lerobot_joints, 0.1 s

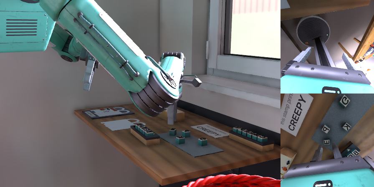R joints 34 28 -49 95 -137 97 99, 555 -166 62, 1 1 -100, -80 -61 -1, 34. L joints 54 17 -80 123 80 -90 74, 274 -56 208, -39 -21 -89, -38 -85 37, 110. Torso joints 727. Camera -212 -1104 393, 55 82 -19, 83 -56 -1
{"right_j1.pos": 34.0, "right_j2.pos": 27.6, "right_j3.pos": -49.1, "right_j4.pos": 95.2, "right_j5.pos": -137.2, "right_j6.pos": 97.5, "right_j7.pos": 98.5, "right_grip.pos": 31, "left_j1.pos": 54.0, "left_j2.pos": 16.7, "left_j3.pos": -79.9, "left_j4.pos": 122.6, "left_j5.pos": 80.3, "left_j6.pos": -89.7, "left_j7.pos": 74.1, "left_grip.pos": 100, "t1.pos": 726.7}

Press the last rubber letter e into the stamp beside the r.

{"right_j1.pos": 33.4, "right_j2.pos": 27.2, "right_j3.pos": -48.7, "right_j4.pos": 94.4, "right_j5.pos": -138.5, "right_j6.pos": 96.8, "right_j7.pos": 101.7, "right_grip.pos": 31, "left_j1.pos": 54.1, "left_j2.pos": 16.7, "left_j3.pos": -79.9, "left_j4.pos": 122.7, "left_j5.pos": 80.4, "left_j6.pos": -89.8, "left_j7.pos": 74.2, "left_grip.pos": 100, "t1.pos": 726.1}
